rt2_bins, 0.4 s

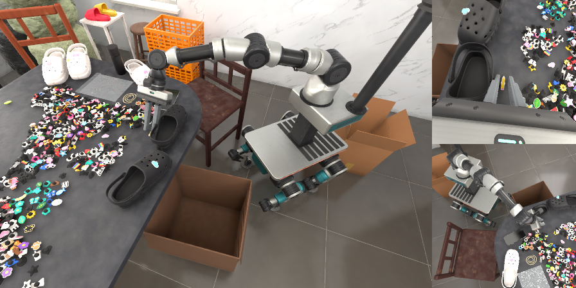R 797 -128 784, 41 36 -84, 70 -72 4, 23. Camera 810 504 1438, -28 -54 -79, -90 43 2

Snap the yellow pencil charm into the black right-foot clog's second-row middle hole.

0 122 132 128 128 128 128 207
